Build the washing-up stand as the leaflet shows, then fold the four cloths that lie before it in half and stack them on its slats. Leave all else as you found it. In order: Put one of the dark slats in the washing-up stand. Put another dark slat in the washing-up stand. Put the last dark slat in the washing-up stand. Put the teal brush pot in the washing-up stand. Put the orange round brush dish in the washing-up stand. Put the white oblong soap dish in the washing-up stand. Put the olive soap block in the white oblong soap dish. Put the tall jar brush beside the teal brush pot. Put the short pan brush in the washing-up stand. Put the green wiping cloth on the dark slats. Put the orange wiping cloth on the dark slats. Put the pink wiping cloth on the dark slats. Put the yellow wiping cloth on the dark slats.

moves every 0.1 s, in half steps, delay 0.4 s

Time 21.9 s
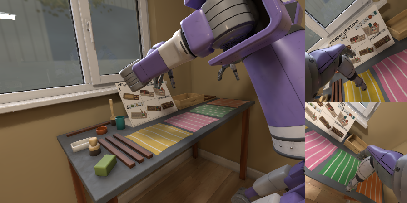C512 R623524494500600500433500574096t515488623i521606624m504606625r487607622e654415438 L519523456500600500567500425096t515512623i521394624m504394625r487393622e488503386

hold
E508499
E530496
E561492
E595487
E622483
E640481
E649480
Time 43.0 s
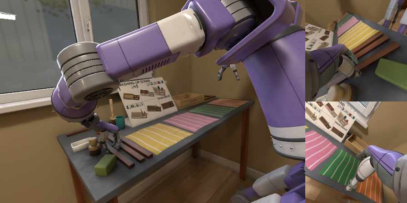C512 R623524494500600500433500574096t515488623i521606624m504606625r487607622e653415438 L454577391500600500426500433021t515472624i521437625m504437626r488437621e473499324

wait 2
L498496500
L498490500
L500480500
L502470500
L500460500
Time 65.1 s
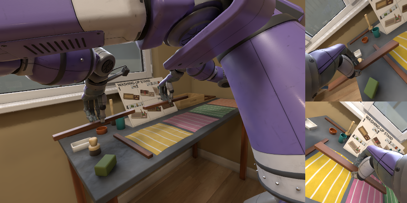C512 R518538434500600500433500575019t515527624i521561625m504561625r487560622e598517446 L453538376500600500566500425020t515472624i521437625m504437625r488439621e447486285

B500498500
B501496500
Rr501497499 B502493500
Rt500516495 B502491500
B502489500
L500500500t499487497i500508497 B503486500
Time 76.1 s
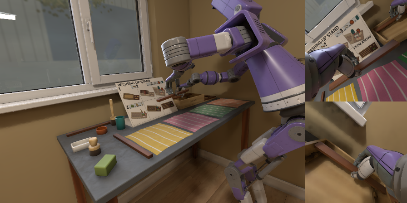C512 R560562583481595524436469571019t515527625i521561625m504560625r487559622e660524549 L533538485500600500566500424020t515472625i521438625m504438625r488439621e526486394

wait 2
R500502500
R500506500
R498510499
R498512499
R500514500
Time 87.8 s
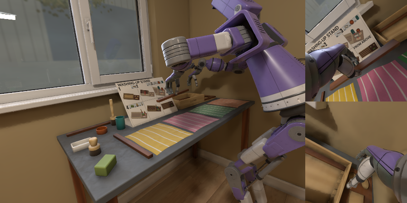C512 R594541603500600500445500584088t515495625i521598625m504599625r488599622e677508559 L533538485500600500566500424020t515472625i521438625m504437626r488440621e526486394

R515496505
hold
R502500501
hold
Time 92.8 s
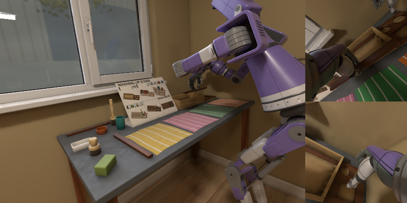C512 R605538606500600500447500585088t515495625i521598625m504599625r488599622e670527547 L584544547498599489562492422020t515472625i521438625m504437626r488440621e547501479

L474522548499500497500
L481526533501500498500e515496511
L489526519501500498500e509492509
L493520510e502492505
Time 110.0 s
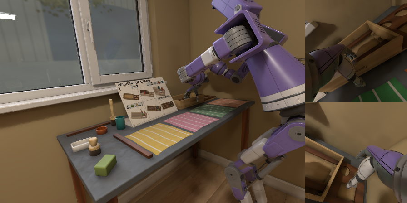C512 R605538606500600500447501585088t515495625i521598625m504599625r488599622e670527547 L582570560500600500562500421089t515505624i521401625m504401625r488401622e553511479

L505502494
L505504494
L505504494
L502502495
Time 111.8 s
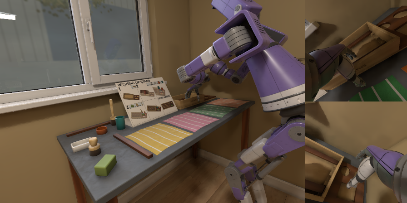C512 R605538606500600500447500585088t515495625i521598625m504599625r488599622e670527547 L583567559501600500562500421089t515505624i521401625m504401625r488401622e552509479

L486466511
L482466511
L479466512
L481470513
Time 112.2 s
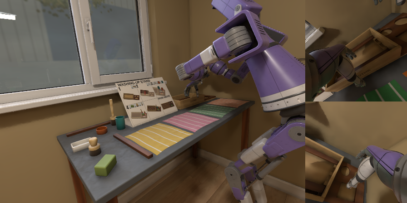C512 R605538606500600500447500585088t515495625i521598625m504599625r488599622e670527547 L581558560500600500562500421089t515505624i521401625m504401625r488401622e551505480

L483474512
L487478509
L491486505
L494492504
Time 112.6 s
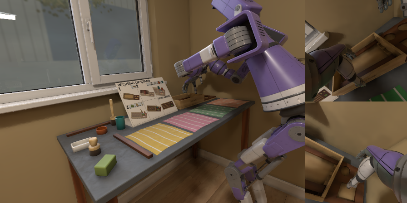C512 R605538606500600500447500585088t515495625i521598625m504599625r488599622e670527547 L578551563500600500562500421089t515505624i521401625m504401625r488401622e549501481

hold
hold
hold
R497500497t500505500i500494500m500495500r500495500 L501498494t500494500i500506500m500506500r500505500
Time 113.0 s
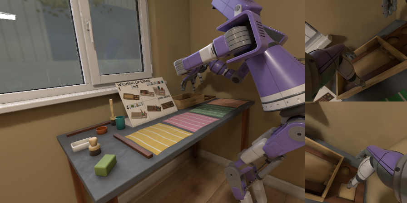C512 R605538606500600500447500585088t515495625i521598625m504599625r488599622e670527547 L575546565501600500562500421089t515505624i521401625m504401625r488401622e548498481

R495500491500498500500t500510500i500489500m500489500r500489500 L500496485t500488500i500511500m500512500r500511500
R491498481500496500500t500510500i500488500m500488500r500488500 L500494471500498500500t500488500i500512500m500512500r500512500
R486496472500494500500t500510500i500488500m500488500r500488500 L502490461t500488500i500511500m500512500r500512500e478496481
R481496460500492500500t500510500i500488500m500488500r500488500 L501486445499496502500t500488500i500512500m500512500r500512500e472494474
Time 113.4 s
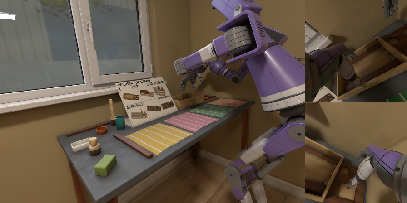C512 R605538606500600500447500585088t515495625i521598625m504598625r488599622e670527547 L575546565500600500562500421088t515505624i521402625m504401625r488401622e548498481

R478496452500490500500t500510500i500490500m500489500r500490500 L502484433499496502500t500498500i500501500m500501500r500505500e468496468
R477496450500490500500t500509500i500495500m500495500r500495500 L502484428500496500500t500494500i500503500m500501500r500505500
R477496450500490500500t500500499r500497500 L499482429500496500500t500498500i500504500m500504500r500503500
R477496450500490500500t500505499i500495499m500497499 L496482432498496499500t500496500i500505500m500505500
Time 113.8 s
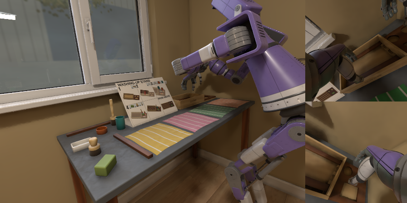C512 R603538602500600500444500583060t515508625i521582626m504584625r488584622e670528547 L575544558500600500563500422058t515490624i521417626m504417625r488416622e545498478

R477496450500492500500t500503500i500499500m500498500 L489486431498496499500t500500499i500501500m499500500
R483496451498494499500t500505500i500497500m500498500 L476488436t500494500i500503500m500501500
R486498448498494499500t500501500i500502500m500501500 L464490440497498501500t500499500i500501500m500502500e465488447
R491500448500494500500 L456492447t500497500i500503500m500502500e465484442
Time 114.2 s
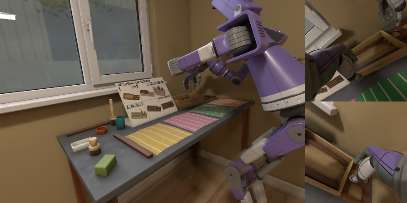C512 R599537592500600500439500579044t515516625i521575626m504576625r488576622e668530544 L575541545499600501565501424048t515484624i521421626m504420625r488423622e538498470

R494502447 L451494449t500501500i500499500m500501500e466488434
R496504446 L447494447t500501500i500499500e468490426
R499504445 L447494447i500499500e471488423
R499504445m500499500 L447494447
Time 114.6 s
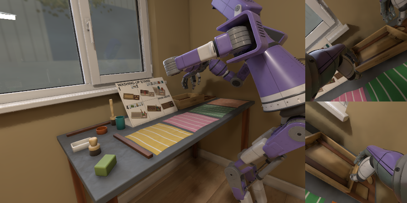C512 R594536580500600500434500575039t515520624i521573625m504574625r488575622e666532542 L569538529499600501566501425041t515481624i521425626m504424625r488424622e531497460

R499504445 L447492447
R499504445 L447492447
R501504444 L447494447
R501504445 L448494450
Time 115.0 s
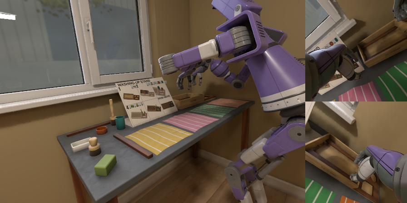C512 R593537567500600500433500575040t515519624i521574625m504575625r488575622e666536538 L557536518499600500566501425042t515481624i521424626m504424625r488424622e524495445

R500504447 L450494451e498474418
R499504453 L456494456
R499502462 L466494465
R500502476 L477498478
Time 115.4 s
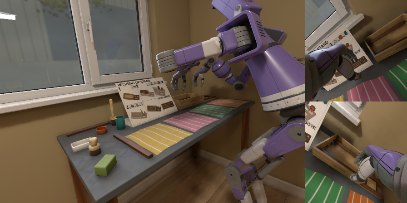C512 R593538556500600501434500575040t515519624i521574625m504574625r488575622e666539534 L546535506499600500566500425042t515481624i521424626m504424625r488424622e521492426

R500502487 L486500487
L494500495
R499500497
hold
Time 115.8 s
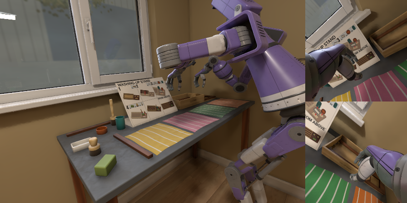C512 R593538546500600501433500575040t515519624i521574625m504574625r488575622e664541531 L537533498499600500566501425042t515481624i521424626m504424625r488424622e521487411

hold
hold
B500501500
B500504500
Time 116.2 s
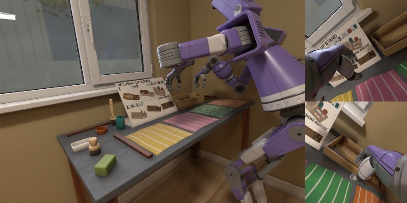C512 R593539545500600500433500575040t515519624i521574625m504574625r488575622e664542530 L536534497499600500566500425042t515481624i521424626m504424625r488424622e522487408

B500507500
B500510500
B500513500
B500515501
L498500499 B500518501
B500520500
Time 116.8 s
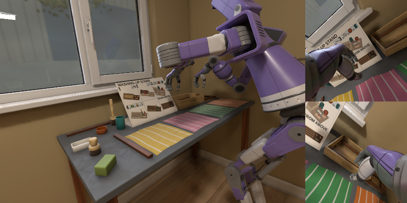C512 R592538544500600500433500575040t515519624i521574625m504574625r488575622e662542529 L535533496499600500567500425042t515481624i521424626m504424625r488424622e521487408

B500523500
B500525501
B501527501
B501529500
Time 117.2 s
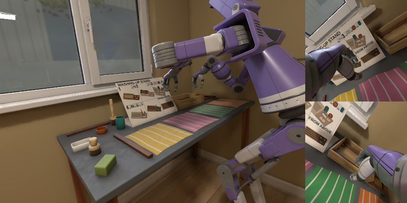C512 R587538540500600500433500575040t515519624i521574625m504574625r488575622e657542525 L530533491499600500567500425042t515481624i521424626m504424625r488424622e516487403

B500531500
B500533501
B500535501
B500536501
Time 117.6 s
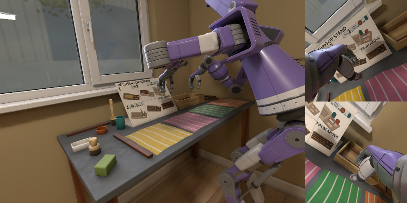C512 R579538533500600500433500574040t515519624i521574625m504574625r488575622e649542518 L522533484499600500567500426042t515481624i521424626m504424625r488424622e508487396

B500537501
B500538501
B501539500
B501540500
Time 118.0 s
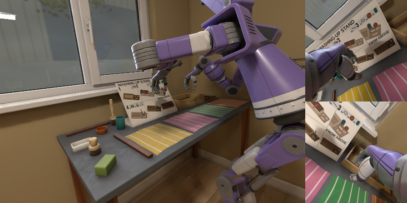C512 R568538523500600500433500574040t515519624i521574625m504574625r488575622e638542509 L511533475499600500567500426042t515481624i521424626m504424625r488424622e497487386

B500540501
B500540501
B500540501
B500539501
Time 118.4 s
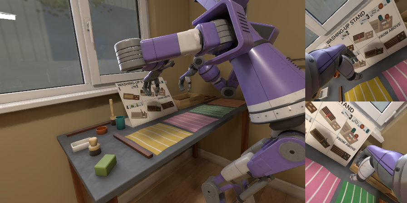C512 R556538512500600500433500574040t515519624i521574625m504574625r488575622e626542498 L498533464499600500567500426042t515481624i521424626m504424625r488424622e485487375

B500539501
B501539501
B501538501
B500537501
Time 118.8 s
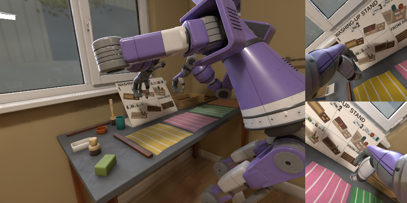C512 R542538501500600500433500574040t515519624i521574625m504574625r488575622e613542486 L485533452499600500567500426042t515481624i521424626m504424625r488424622e472487364

B500536500
B500535500
B500533501
B500531501
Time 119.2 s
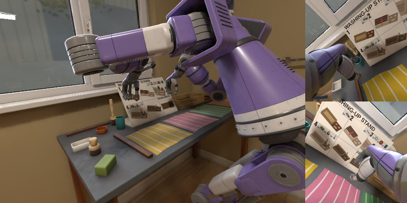C512 R529538489500600500433500574040t515519624i521574625m504574625r488575622e600542475 L472533441499600500567500426042t515481624i521424626m504424625r488424622e459487352

B500528500
B500527500
B500525501
B501522501
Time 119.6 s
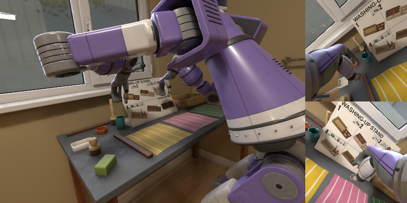C512 R518538479500600500432500574040t515519624i521574625m504574625r488575622e588542465 L461533430499600500568500426042t515481624i521424626m504424625r488424622e448487342

B501520500
B500517500
B500515500
B500512501
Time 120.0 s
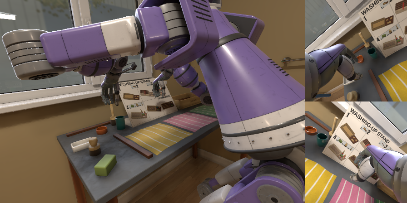C512 R509538471500600500432500574040t515519624i521574625m504574625r488575622e579542457 L452533422499600500568500426042t515481624i521424626m504424625r488424622e439487334

B500509500
B500507500
hold
hold
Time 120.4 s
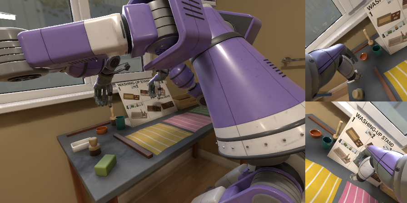C512 R503538466500600500432500574040t515519624i521574625m504574625r488575622e573542452 L446533417499600500568500426042t515481624i521424626m504424625r488424622e434487329

hold
hold
hold
hold
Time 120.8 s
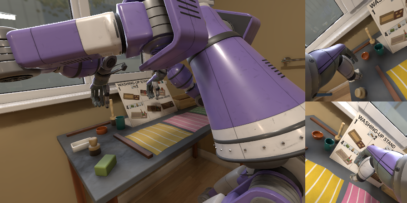C512 R500538464500600500432500574040t515519624i521574625m504574625r488575622e571542450 L444533415499600500568500426042t515481624i521424626m504424625r488424622e431487326

hold
hold
E505501
E526502
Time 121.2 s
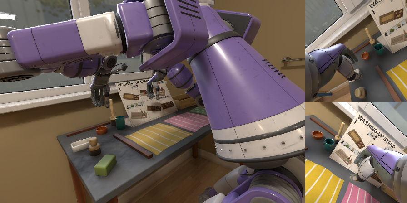C512 R501538464500600500432500574040t515519624i521574625m504574625r488575622e571542450 L444533415499600500568500426042t515481624i521424626m504424625r488424622e431487327

E557504
E591506
E615508
E622508
E610507
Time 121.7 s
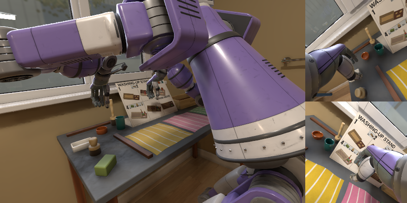C512 R501538464500600500432500574040t515519624i521574625m504574625r488575622e571542450 L444533415499600500568500426042t515481624i521424626m504424625r488424622e431487327

E582505
hold
hold
hold
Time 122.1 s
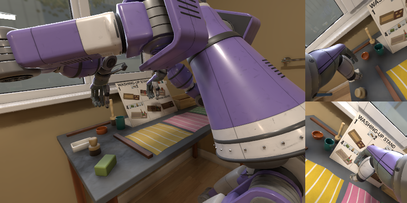C512 R501538464500600500432500574040t515519624i521574625m504574625r488575622e571542450 L444533415499600500568500426042t515481624i521424626m504424625r488424622e431487327

hold
hold
hold
hold
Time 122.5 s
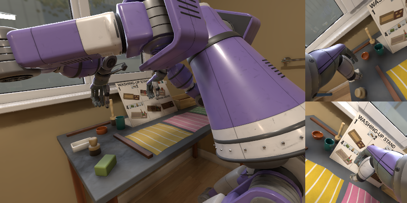C512 R501538464500600500432500574040t515519624i521574625m504574625r488575622e571542450 L444533415499600500568500426042t515481624i521424626m504424625r488424622e431487327

R499500496500498500500i500501500r500498500 L499502503t500496500i500504500m500504500r500504500
R497502493500494500500t500505500i500498500m500499500 L496504506i500503500m500501500
R495504487500490500500t500502500i500499500m500498500 L491506510t500499500m500502500r500502500
R493506483500486500500t500504500i500498500m500499500 L487510516t500498500i500502500m500501500r500501500
R489508477500478500500t500509498i499495499m500497499 L481514523t500494499i500505499m500503500r500501500
R486508471500474500500t500499500i500499500m500500501 L478516526t500499500i500502500m500501500
R485510467500472500500m500500501 L477516529i500499500m500501500
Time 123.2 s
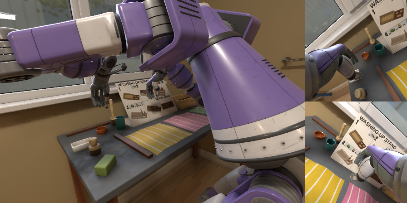C512 R500539463500600500430500572037t515522624i521574625m504574625r488573622e571542450 L443534416499600500568500426037t515478624i521427626m504426625r488427622e431487327

R485510467500472500500 L474516527
R485510467498472501500 L475516529
R485510467498472501500 L475518529
R485510467500472500500 L477518529
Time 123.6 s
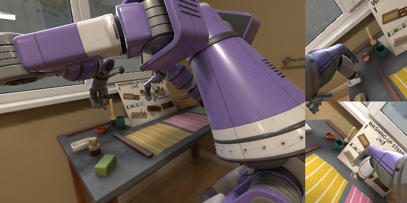C512 R498540458500600501419500559031t515525624i521571625m504572625r488573622e572542450 L439537421499600500568500426032t515476624i521430625m504428625r488428622e431489330

R487510467500474500500 L477516529
R487508468498474501500 L477516529
R485510467498472501500 L475516529e498502522
R485510467500472500500 L475518529500502500500
